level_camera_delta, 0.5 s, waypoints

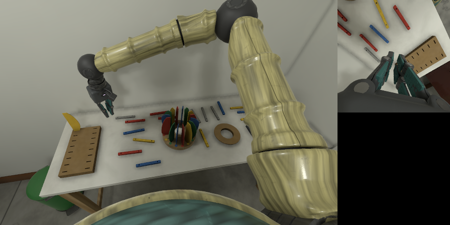R -286 514 497, -6 100 4, -75 -2 -66, 12. Base. Camera 730, 0 73 69, 100 0 0

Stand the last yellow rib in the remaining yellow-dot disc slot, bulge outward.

R353501526499423501500 B500500500
